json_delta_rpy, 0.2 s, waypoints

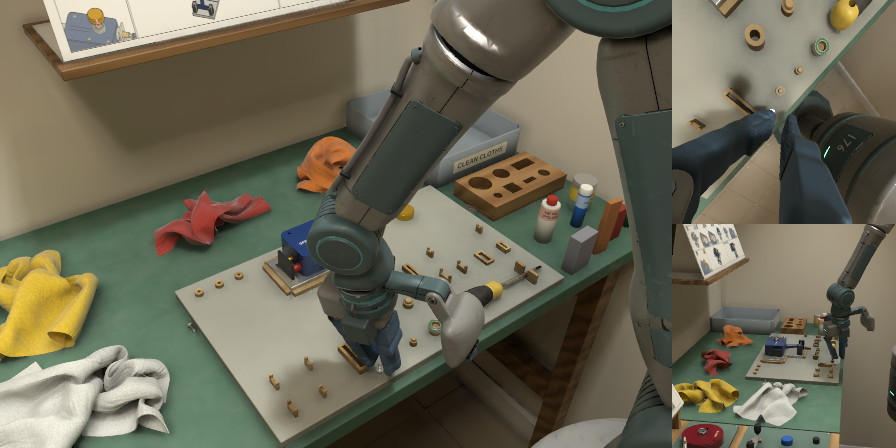R 374 22 57, -7 -24 -97, -93 -34 15, 13. Base. Camera 13 436 695, 59 -53 -60, -66 -75 0

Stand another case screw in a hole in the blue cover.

{"arm": {"position": {"x": 0.4, "y": 0.9, "z": 0.2}, "rotation": {"roll": -0.7, "pitch": 4.5, "yaw": 18.2}, "grip": 0.12}}
